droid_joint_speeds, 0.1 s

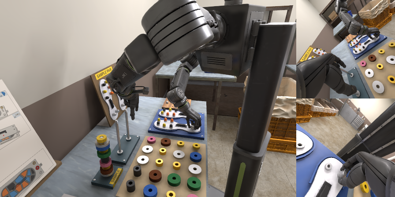R joints 55 2 -119 94 89 -73 -105, 165 15 45, 0 0 -100, -94 -35 0, 15, tips 12 21 104, 20 48 106, 5 50 105, -8 34 56, -18 33 50. L joints 72 113 -105 133 108 -36 -59, 263 342 238, 0 0 -100, -54 84 0, 38, tips 13 -5 104, 12 -73 105, 5 -36 63, -9 -33 55, -18 -33 50. Torso joints 876. Base. Camera -195 780 572, 61 -69 -40, -76 -65 -3

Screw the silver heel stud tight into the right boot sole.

[-0.13, 0.72, 0.21, 0.48, -0.33, 0.94, 1.45, 1.00, 0.000, 0.000, 0.000, 0.000, 0.000, 0.000, 0.000, 0.000, 0.000, 0.000, 0.000, 0.000, 0.000, 0.000, -0.010, 0.00, 0.02, 0.03, 0.02, -0.01, -0.02, 0.03, 0.54, 0.000, 0.000, 0.000, 0.000, 0.000, 0.000, 0.000, 0.000, 0.000, 0.000, 0.000, 0.000, 0.000, 0.000, 0.000, -0.007, 0.000, 0.000, 0.00]
